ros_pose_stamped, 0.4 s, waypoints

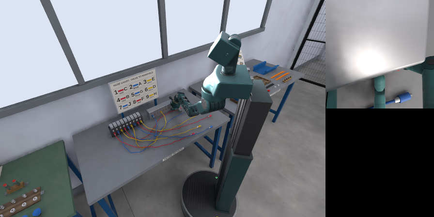R 365 -521 6, -13 -41 -90, -96 -17 21, 20, tips 0 -18 136, 16 9 136, -16 9 137. Base. Camera 143 743 1030, 23 -75 -62, -97 -23 -8
pose: {position: {x: 0.3654, y: -0.5213, z: 0.0060}, orientation: {x: 0.761, y: -0.611, z: 0.081, w: 0.205}}
gripper: {position: 0.0205}
thumb: {thumb_x: 0.0000, thumb_y: -0.0182, thumb_z: 0.1363}
index: {index_x: 0.0162, index_y: 0.0093, index_z: 0.1359}
middle: {middle_x: -0.0162, middle_y: 0.0093, middle_z: 0.1367}
base: {forward: 0.0000, left: 0.0000, turn_left: 0.000}

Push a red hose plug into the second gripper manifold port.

pose: {position: {x: 0.3657, y: -0.5222, z: 0.0031}, orientation: {x: 0.761, y: -0.611, z: 0.081, w: 0.204}}
gripper: {position: 0.0171}
thumb: {thumb_x: 0.0000, thumb_y: -0.0151, thumb_z: 0.1365}
index: {index_x: 0.0167, index_y: 0.0094, index_z: 0.1368}
middle: {middle_x: -0.0122, middle_y: 0.0068, middle_z: 0.1367}
base: {forward: 0.0001, left: 0.0000, turn_left: 0.000}
